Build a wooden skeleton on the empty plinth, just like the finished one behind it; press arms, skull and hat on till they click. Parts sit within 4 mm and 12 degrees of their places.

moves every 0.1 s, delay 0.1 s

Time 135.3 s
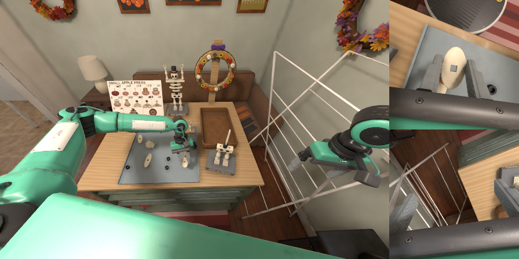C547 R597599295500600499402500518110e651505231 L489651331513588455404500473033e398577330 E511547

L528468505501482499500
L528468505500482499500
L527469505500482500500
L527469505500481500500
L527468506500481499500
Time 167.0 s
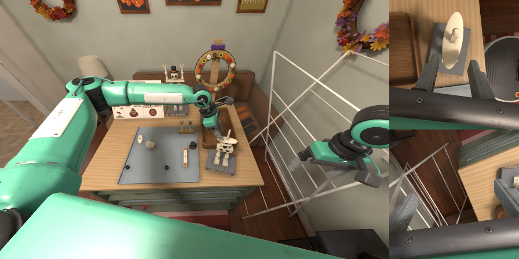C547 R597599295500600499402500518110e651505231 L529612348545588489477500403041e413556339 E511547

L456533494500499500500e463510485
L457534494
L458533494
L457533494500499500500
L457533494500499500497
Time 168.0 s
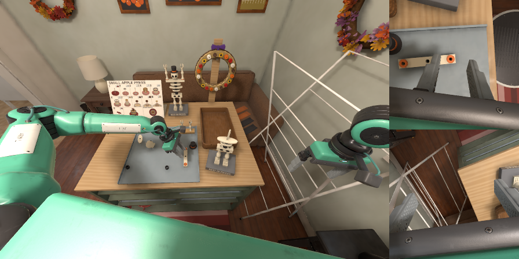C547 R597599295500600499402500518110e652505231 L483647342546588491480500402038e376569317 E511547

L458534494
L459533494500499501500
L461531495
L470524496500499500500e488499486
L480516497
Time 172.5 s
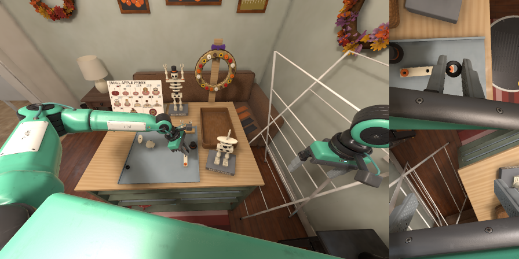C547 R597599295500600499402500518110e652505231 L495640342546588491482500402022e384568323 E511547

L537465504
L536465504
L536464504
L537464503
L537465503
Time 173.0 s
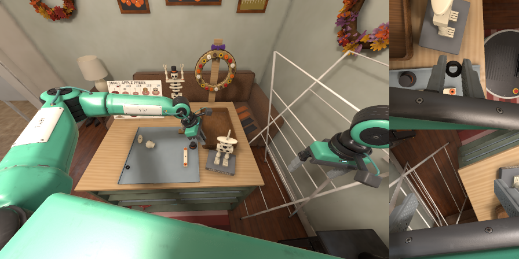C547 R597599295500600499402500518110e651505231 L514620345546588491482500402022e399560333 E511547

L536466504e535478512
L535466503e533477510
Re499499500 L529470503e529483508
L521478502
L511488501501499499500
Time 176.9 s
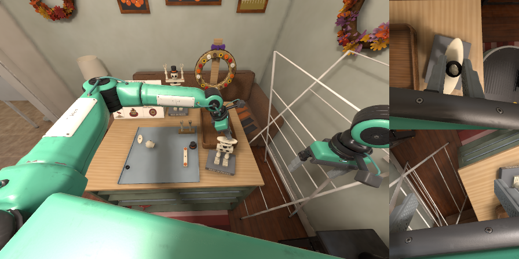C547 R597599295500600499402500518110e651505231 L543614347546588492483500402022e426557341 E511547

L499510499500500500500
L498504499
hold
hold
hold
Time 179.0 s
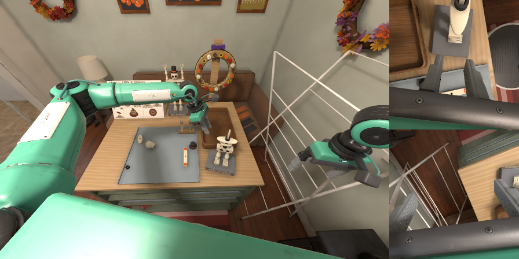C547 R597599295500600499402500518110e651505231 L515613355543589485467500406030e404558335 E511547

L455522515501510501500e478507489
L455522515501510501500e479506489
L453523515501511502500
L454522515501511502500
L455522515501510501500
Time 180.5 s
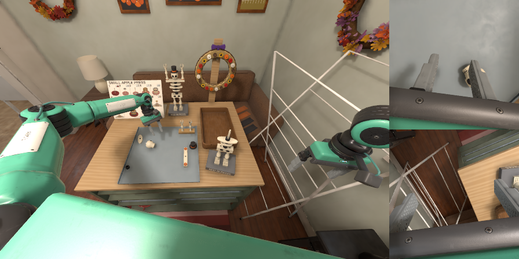C547 R597599295500600499402500518110e652505231 L441649380523592469420500440044e383571322 E511547

L455522516502510501500
L455522516502510501500
L455521515502511502500
L457521515502511502500
L458520515502510501500
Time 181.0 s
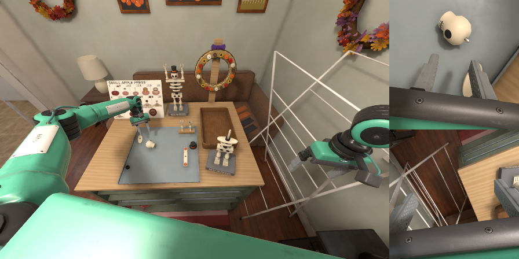C547 R597599295500600499402500518110e652505231 L419659388517593467411500455044e387576323 E511547

L469515511501507501500
L479510507501505501500
L490505503
hold
hold
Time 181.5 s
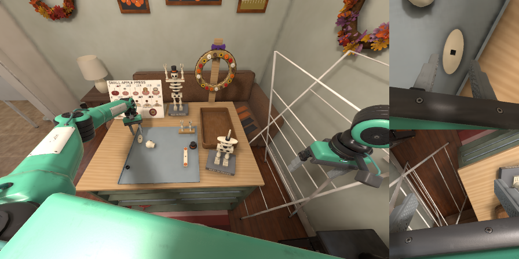C547 R597599295500600499402500518110e652505231 L401668394511594467405500468044e395581326 E511547

hold
hold
L501500500
hold
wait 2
L502508494500501500505
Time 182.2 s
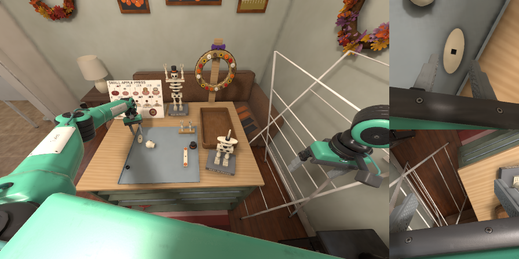C547 R597599295500600499402500518110e652505231 L401668395511594467405500468044e395581327 E511547

L504517489500502500500
L504520488500502500500
L503518491500502500500
L502516494
L501513497
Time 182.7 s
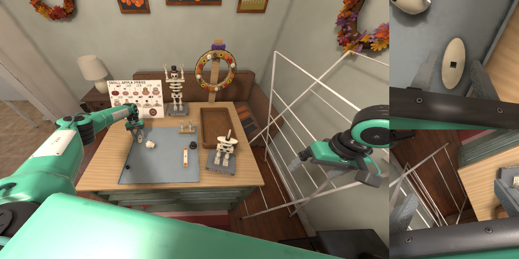C547 R597599295500600499402500518110e652505231 L403675391510594467404500470049e394585325 E511547

L500507499
hold
hold
hold
L500500499501500500472
hold
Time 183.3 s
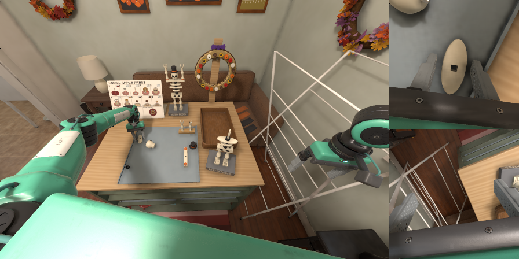C547 R597599295500600499402500518110e652505231 L403678390510594467404500471049e396587325 E511547

L500501499
hold
hold
hold
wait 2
L500493499
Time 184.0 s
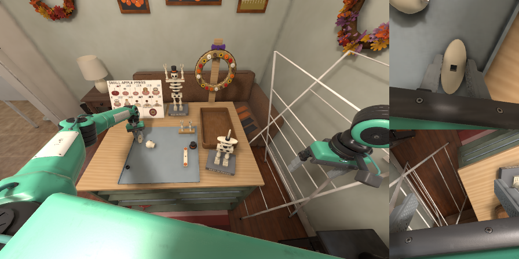C547 R597599295500600499402500518110e652505231 L403678390510594468404500471033e395586325 E511547

L500480499
L505468497500497500500e482476498
L515461493500493499500
L526461489500490499500
L537468485499489500500
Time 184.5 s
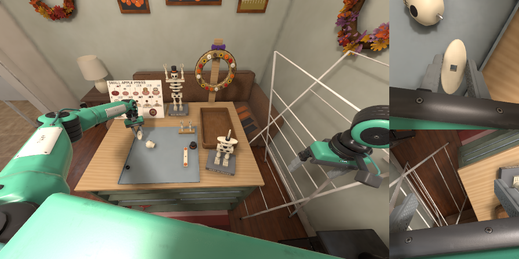C547 R597599295500600499402500518110e652505231 L408664388512594469407500464033e387578322 E511547

L544473483499490500500
L547475482500490499500
L546477482500490499500
L547478481499490499500
L547478481499489499500e501488503
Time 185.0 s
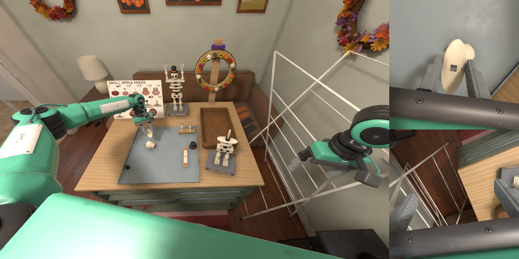C547 R597599295500600499402500518110e652505231 L432649380518594471415500447033e379570319 E511547

L547477482500489499500
L547477482500490500500
L547477481500490500500
L547478481500490499500
L547478482500490499500
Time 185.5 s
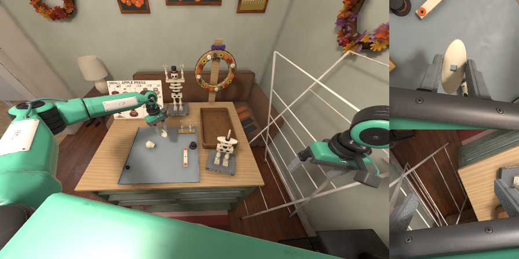C547 R597600295500600499402500518110e651505231 L457637370523594475427500432033e380566320 E511547

L547477482500490500500
L547477482500490500500e517489513
L547478481500490499500e518488513
L546478481500490499500e519488513
L546477481500490500500
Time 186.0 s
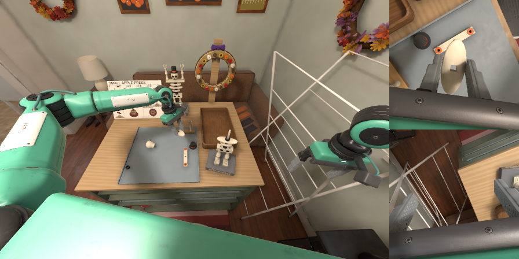C547 R597600295500600499402500518110e651505231 L480626362527594480440500420033e388562326 E511547

L546478482500490500500
L546477482500490499500
L546478481500490499500
L545478482500490500500
L546477481500490500500e535481513
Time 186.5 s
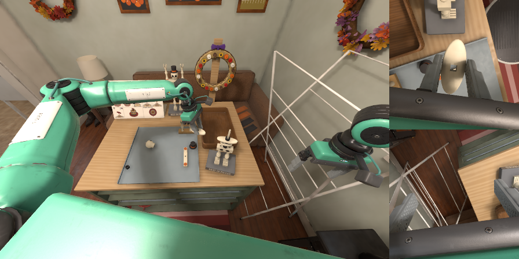C547 R597599295500600499402500518110e651505231 L509612352531594486458500409033e401556334 E511547

L546477481500490499500
L545478482500490499500
L538482484500492500500
L527487488500494500500
L515492493500496499500
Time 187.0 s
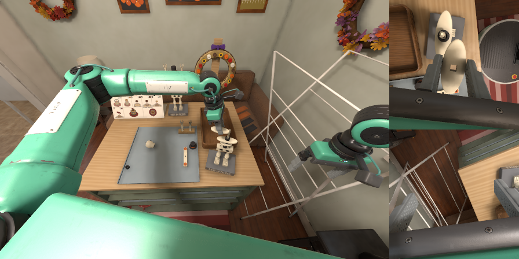C547 R597599295500600499402500518110e651505231 L532600343532594491473500404033e421547340 E511547

hold
L499499499
hold
hold
hold
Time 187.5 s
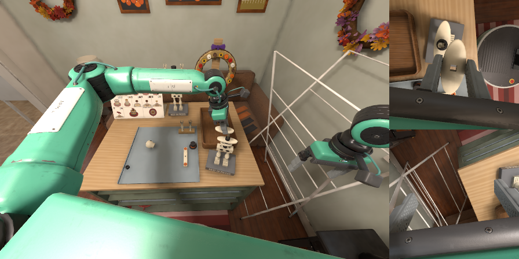C547 R597599295500600499402500518110e651505231 L534599342533594492476500403033e424546341 E511547

hold
L498501499
L497501499
hold
hold
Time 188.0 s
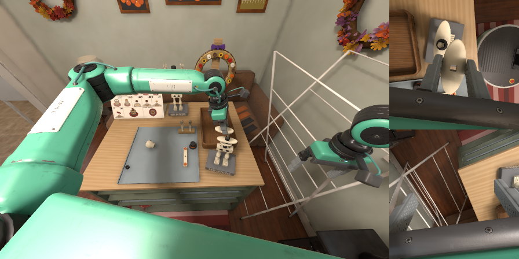C547 R597599295500600499402500518110e651505231 L534599342533594492476500403033e424546341 E511547

hold
L506501502
L512502505
L515502507
L515502507
L510503505501500500500
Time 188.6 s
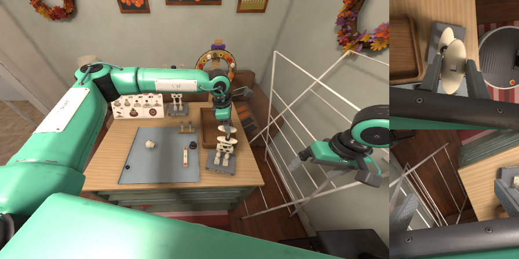C547 R597599295500600499402500518110e651505231 L539599345533594491476499403033e429546341 E511547

L505505502
L501506500
L500507499
L499509499
L499511499
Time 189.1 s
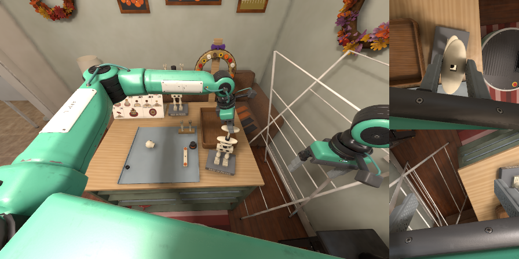C547 R597599295500600499402500518110e651505231 L542602346533594492476500403033e432548342 E511547

L498511499
L498511499
hold
L499503499
hold
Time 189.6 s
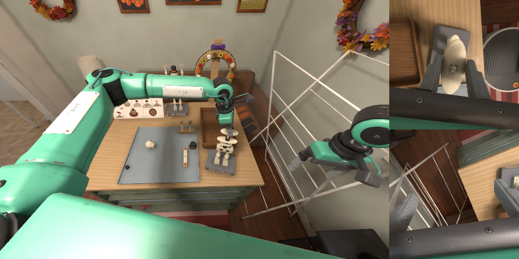C547 R597599295500600499402500518110e651505231 L542607346533594492476500403033e432550342 E511547

hold
L499515499
L498529499
L498526499
L499513500e502502500
L499505499
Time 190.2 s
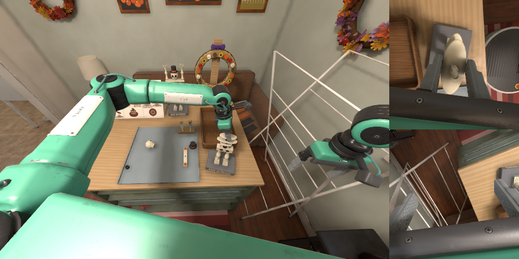C547 R597599295500600499402500518110e651505231 L542615346533594492476500403033e433555342 E511547

hold
hold
hold
L499503500500500500510
L499503499500500500508
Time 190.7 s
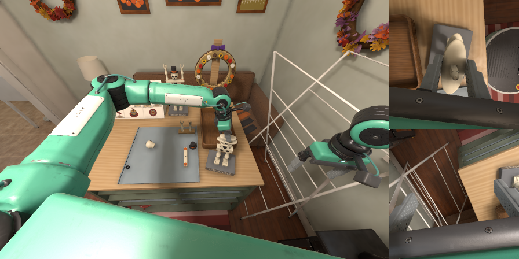C547 R597600295500600499402500518110e651505232 L542616347533594492476500403033e433555342 E511547

hold
hold
hold
hold
hold
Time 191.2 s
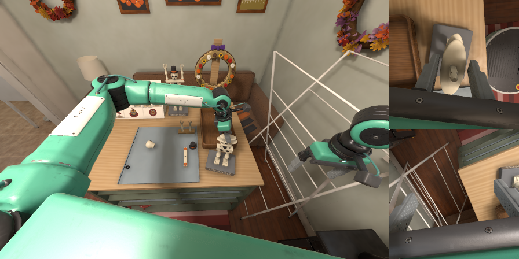C547 R597600295500600499402500518110e651505231 L542617346533594492476500403041e433555342 E511547

L494488501
L489476502
L481470501
L473472501
L462488500499500499500
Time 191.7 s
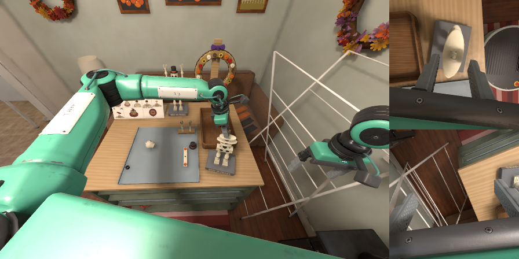C547 R597600295500600499402500518110e651505231 L536607347533594492476500403041e428551342 E511547

L454507499
L451519498500499499500
L451523497500499499500e453507485
L452524496499500499500
L452523496499500499500
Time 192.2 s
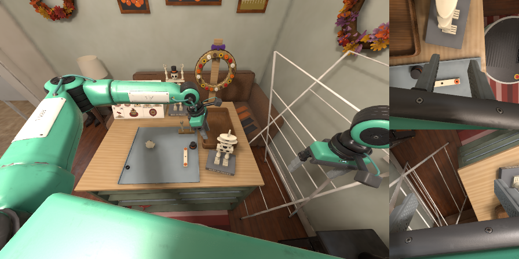C547 R597599295500600499402500518110e651505231 L513612346535593492477500403041e405553336 E511547

L451524496499499499500
L451524497500499499500
L452524497500500499500
L452524497500500499500
L452524496499499498500e465503470
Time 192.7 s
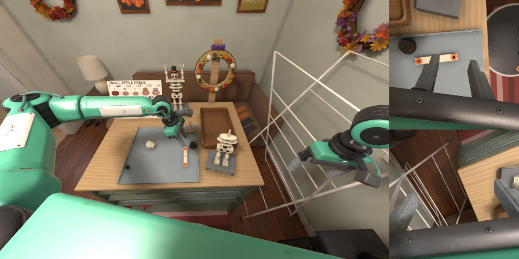C547 R597599295500600499402500518110e652505231 L487624344538592492478500403041e382560322 E511547

L452524496499499499497e465503468
L453523497500499499500e469504468
L453524496e472503468
L452524497500499499500e475502468
L452524497e476499468
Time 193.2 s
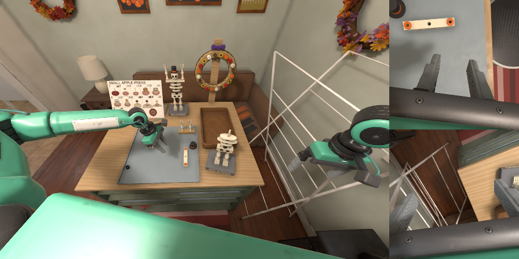C547 R597599295500600499402500518110e652505231 L464635343540591492479500402038e364563304 E511547

L453524496499500499500
L453524496499500499500
L452524497500499498500
L453523496
L453523496500499499500
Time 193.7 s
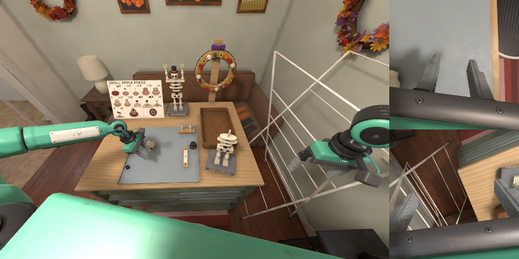C547 R597599295500600499402500518110e652505231 L435649341543590491480500402038e353563288 E511547

L453523497
L453524497500499499500
L453524496
L454523496500500499500
L456522496
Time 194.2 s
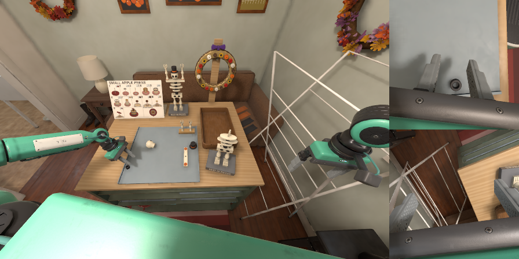C547 R597599295500600499402500518110e652505232 L410662339545589492482500402038e349563277 E511547

L465517497500499500500
L477511498500499500500
L490506499
L498502499
L501500499500500500500
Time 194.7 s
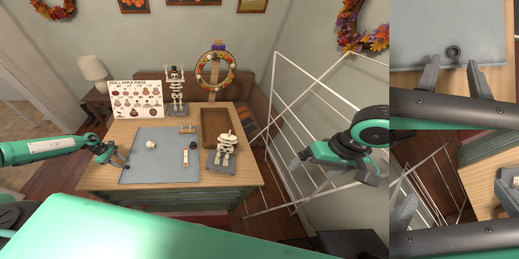C547 R597599295500600499402500518110e652505232 L396668338546588492482500402038e348563275 E511547

hold
L501501499
L507507498
L513514497e504502511
L514517497e505504512
L511517497
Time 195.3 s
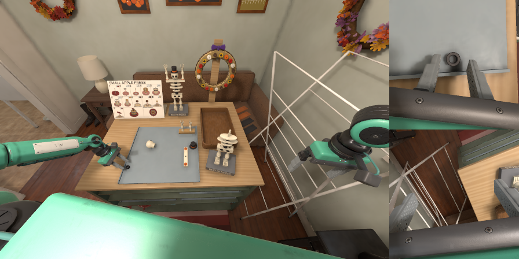C547 R597599295500600499402500518110e652505232 L400672338546588492482500402038e349564277 E511547

L506516497
L502513498
hold
L500503499
hold
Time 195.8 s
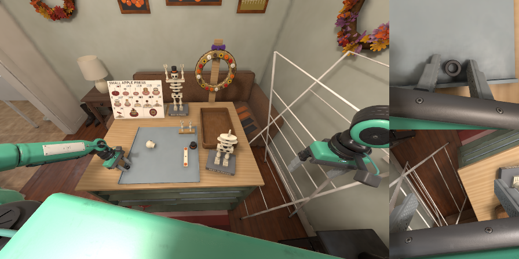C547 R597599295500600499402500518110e652505232 L402678337546588492482500402038e350567281 E511547

hold
L500501500500500500472
hold
hold
L500502499
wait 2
L500499499
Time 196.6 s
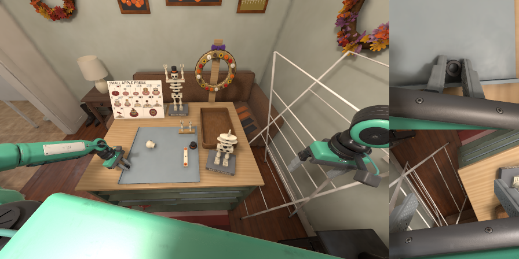C547 R597599295500600499402500518110e652505232 L402678337546588492482500402022e351567281 E511547

L502489499
L506477499
L522472500500499500500
L538472501500498500500
L546473503500498500500
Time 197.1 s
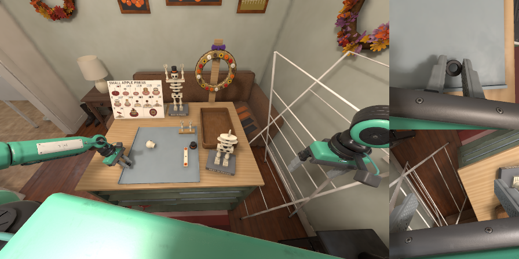C547 R597599295500600499402500518110e652505232 L409669337546588492484500401022e349564278 E511547

L547475503500497500500
L547476502500497499500
L547475502500498499500
L547475501500498500500e508498518
L547475502500497500500e510498521
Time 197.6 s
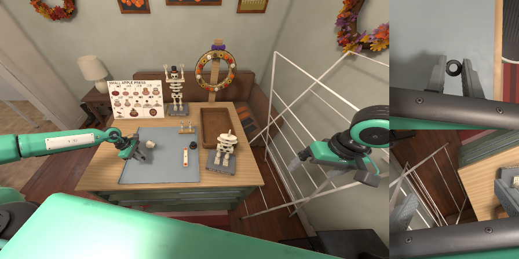C547 R597599295500600499402500518110e652505232 L431656339547588494488500401022e351564283 E511547

L546476502500497500500e512498523
L547475502500497499500e514498525
L547475502
L546476501500498500500
L547475501500497500500
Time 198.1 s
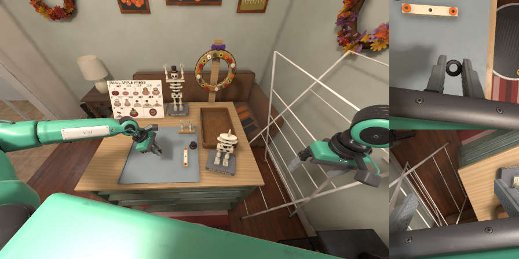C547 R597599295500600499402500518110e652505232 L456642341547588496492500400022e358563296 E511547

L547475502500497499500
L546475502500498499500
L547475502501498500500e530492533
L547475501500497500500e533489533
L546476501500497500500e534488531
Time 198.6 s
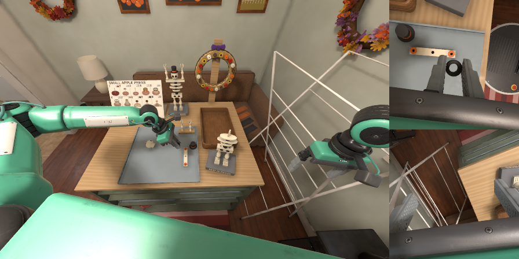C547 R597599295500600499402500518110e652505231 L482628343547588499497500400022e371562313 E511547

L546475502500497500500
L546475501
L546476501501498499500
L546475501501497499500
L545475501500497500500
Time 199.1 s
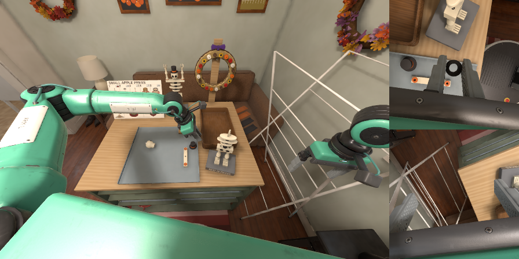C547 R597599295500600499402500518110e651505231 L509613344547588501503500400022e391557329 E511547

L545475502500497500500e544482519
L545476502e543480516
L542477501501498499500e543485513
Re500499501 L533482500501498499500e533489509
L521489500
